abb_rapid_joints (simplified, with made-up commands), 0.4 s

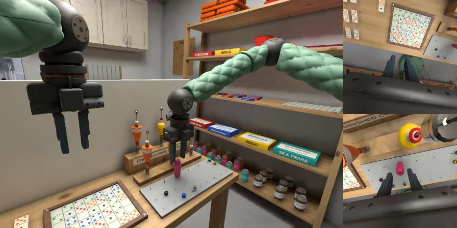R joints 116 18 -115 112 108 -66 82, 633 85 99, 0 0 -100, 5 -100 0, 38. L joints -45 105 62 125 108 -97 51, 567 410 257, 0 0 -100, 5 -100 0, 24. Torso joints 538. Camera 215 438 401, 77 -58 -25, -60 -80 3
T_ROB_R: MoveAbsJ [116.0,17.7,-115.5,112.2,107.6,-66.0,82.4], v10, fine, tool0;
T_ROB_R: g_MoveTo 38.1;
T_ROB_L: MoveAbsJ [-44.7,105.4,62.2,125.1,108.1,-96.6,51.4], v10, fine, tool0;
T_ROB_L: g_MoveTo 24.2;
Set_torso [537.9];

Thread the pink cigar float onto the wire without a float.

T_ROB_R: MoveAbsJ [113.6,16.7,-117.7,112.2,104.4,-63.5,83.8], v150, fine, tool0;
T_ROB_L: MoveAbsJ [-44.8,105.3,62.2,125.2,108.1,-96.5,51.4], v10, fine, tool0;
Set_torso [538.9];
